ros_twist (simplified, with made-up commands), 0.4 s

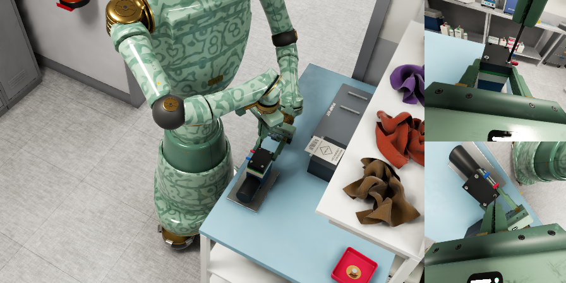R 400 4 190, 0 0 -100, -100 4 0, 3. L 414 14 100, 45 -87 -19, -89 -45 -1, 56. Base. Camera 1084 -664 1296, -52 36 -77, 56 83 1

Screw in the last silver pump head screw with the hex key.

right_twist: {linear: {x: 0.006, y: -0.004, z: -0.003}, angular: {x: 0.01, y: 0.00, z: -2.21}}
right_gripper: {position: 0.000}
left_twist: {linear: {x: 0.000, y: 0.000, z: 0.000}, angular: {x: 0.00, y: 0.00, z: 0.00}}
left_gripper: {position: 0.045}
cmd_vel: {linear: {x: 0.000, y: 0.000}, angular: {z: 0.000}}
